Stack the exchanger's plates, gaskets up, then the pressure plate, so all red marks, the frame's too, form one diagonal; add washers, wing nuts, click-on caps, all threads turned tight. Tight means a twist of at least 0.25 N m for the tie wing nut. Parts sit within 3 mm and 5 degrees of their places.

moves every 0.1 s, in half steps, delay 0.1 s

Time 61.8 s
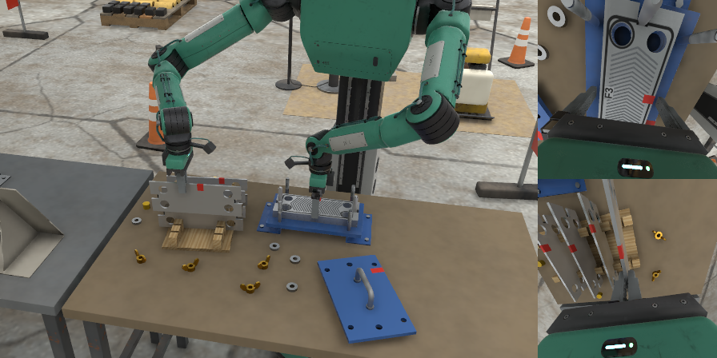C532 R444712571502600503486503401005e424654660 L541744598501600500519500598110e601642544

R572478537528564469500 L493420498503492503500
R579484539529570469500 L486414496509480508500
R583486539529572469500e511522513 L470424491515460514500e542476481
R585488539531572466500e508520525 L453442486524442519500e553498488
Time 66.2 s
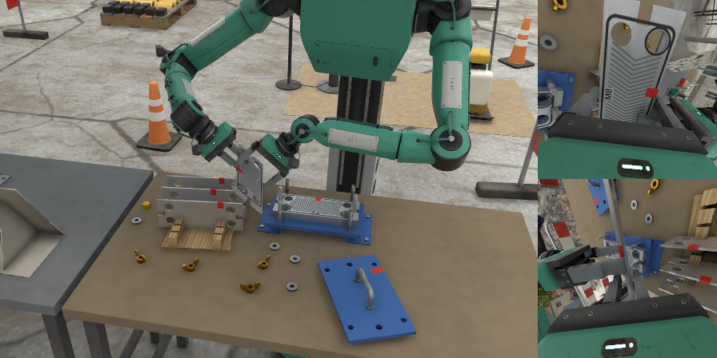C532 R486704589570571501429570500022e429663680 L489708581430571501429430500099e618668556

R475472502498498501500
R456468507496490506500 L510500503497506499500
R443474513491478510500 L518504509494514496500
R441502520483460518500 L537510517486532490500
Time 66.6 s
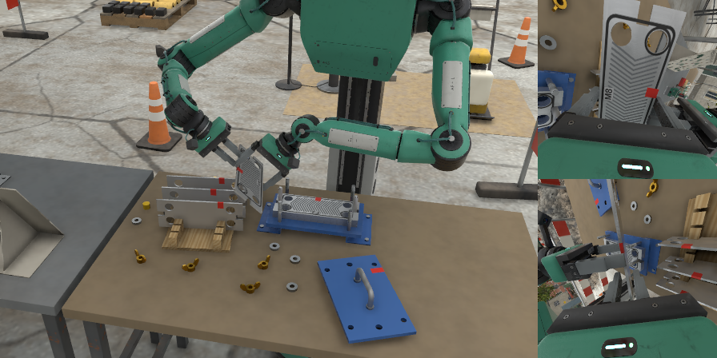C532 R480699589569572502428569497022e427660680 L490708581430571501429430502099e618668555

R443534526476442527500 L557518525480550484500
R445554530473430532500 L574524530473566477500e500414445
R445558530471426533500 L581526532470572474500e490408446
R441560531469424534500 L584526530469576472500e481412456
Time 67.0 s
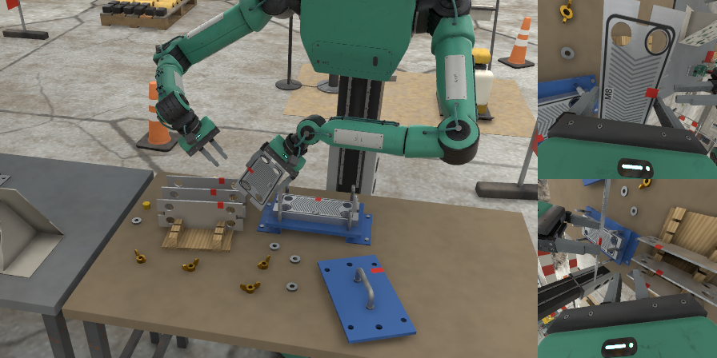C532 R468704594553584513426554459022e424656679 L500712586440579512428440534099e620656547

R440558529467426534500 L585528532469576472500e474424469
R440556527468424536500 L587526532469576472500e467432478
R443554524469426534500 L586528530470576474500e461438484
R448548520471432531500 L587528525470576474500
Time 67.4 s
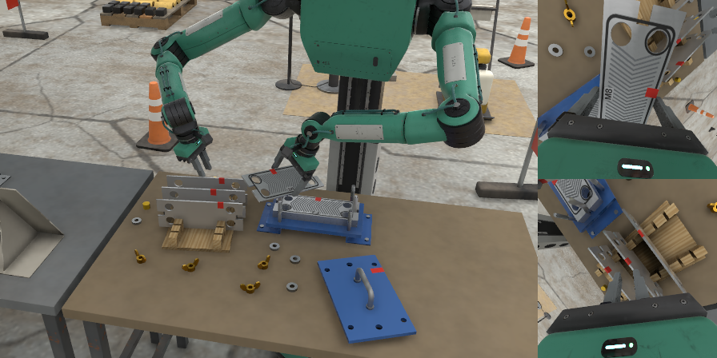C532 R454717600523596514453524415022e422652682 L517718592466592519451465580099e616640540

R455542517474440528500 L584526524468576473500
R472528512483458518500 L579524521468570475500
R486514507491478510500 L570520518473562477500
R496502501496492506500 L553514512482546483500e455472505
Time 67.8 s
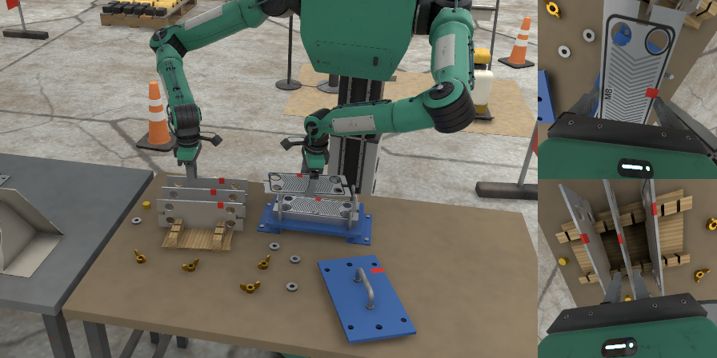C532 R445726603501600502491502400022e421647689 L534724596491599509496491600099e606631539

L532506508488528489500e469478502
hold
R503498501
L503498501500500500500
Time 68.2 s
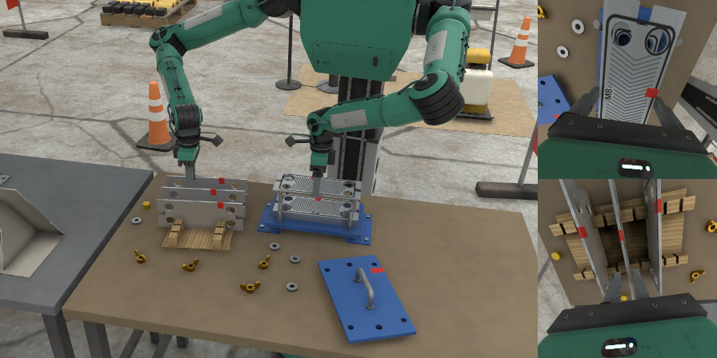C532 R444727603499600500494500400022e421647689 L541726598500600500519500598099e600627540

hold
R503500501 L503500503
R503508501 L503508503
R503520501 L504518501
R503540501 L504522501
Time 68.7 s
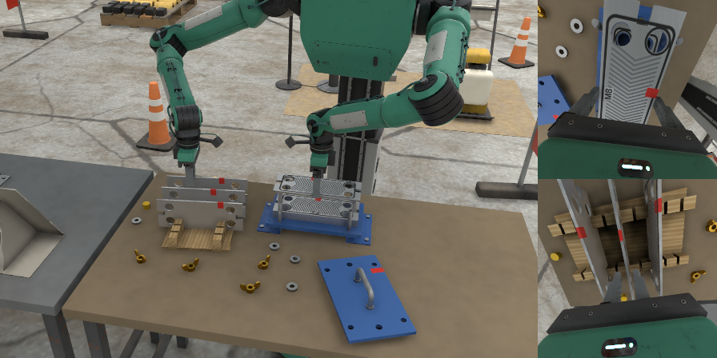C532 R444729603499600500494500400022e421647689 L541728598501600500519500598099e600628540

R504552501500502500500 L503522501
R505546502 L503526501
R503532503500500500478 L503532501
R503514501 L503542501
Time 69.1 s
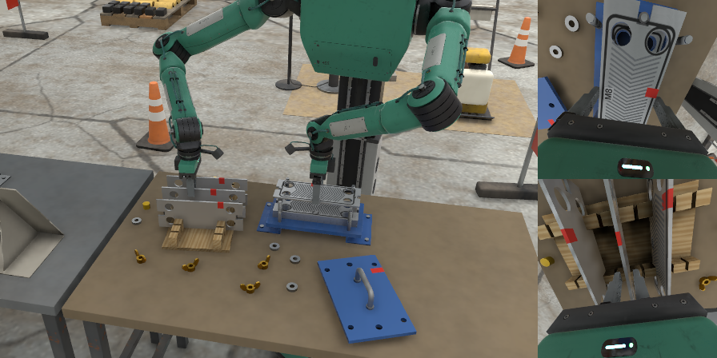C532 R444738603499600501493501400022e423652688 L541733598500600500519500598099e600632541

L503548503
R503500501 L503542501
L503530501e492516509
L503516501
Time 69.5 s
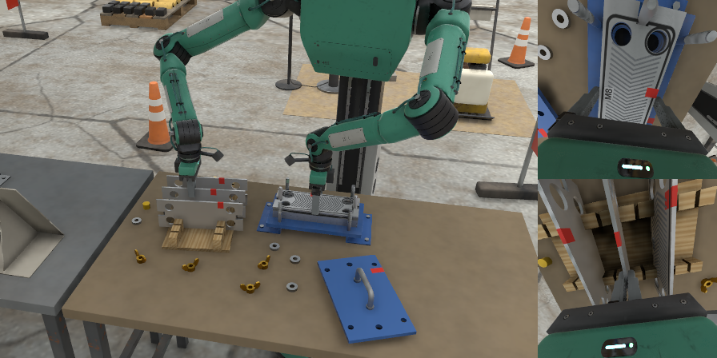C532 R444740603499600501494501400005e423653688 L541743598500600500519500598099e599638543

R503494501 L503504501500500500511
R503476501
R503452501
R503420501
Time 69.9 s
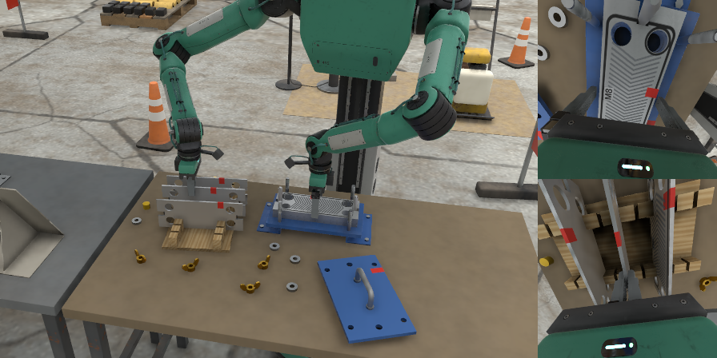C532 R444737603499600501494501400005e423652688 L541744598501600500519500598110e599639544

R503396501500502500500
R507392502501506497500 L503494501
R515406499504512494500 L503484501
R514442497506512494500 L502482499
